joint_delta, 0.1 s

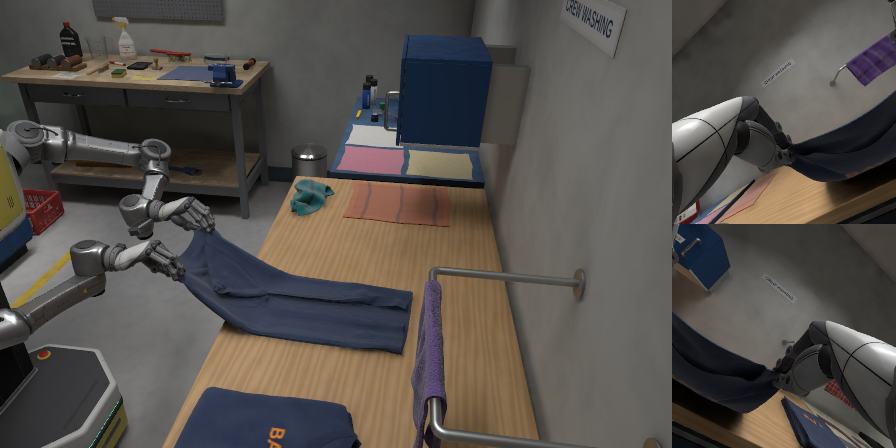R joints 53 47 -74 113 -30 -78 98, 704 -117 964, 81 -1 -58, 58 0 81, 0, tips 16 38 135, 25 52 135, 9 56 137, -11 52 132. L joints 59 47 -81 113 -28 -79 104, 706 99 964, 81 -2 -59, -59 1 -81, 0, tips 16 -39 135, 25 -52 135, 9 -54 136, -11 -51 131. Torso joints 642. Base. Camera 1242 -1137 1749, -11 85 -51, 99 13 1

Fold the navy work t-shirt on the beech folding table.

R527515522574604447443501t505539482i494481490m496485492r500501500 L530517523575606456444500t505462482i495519490m496513493r500500500 B500500500
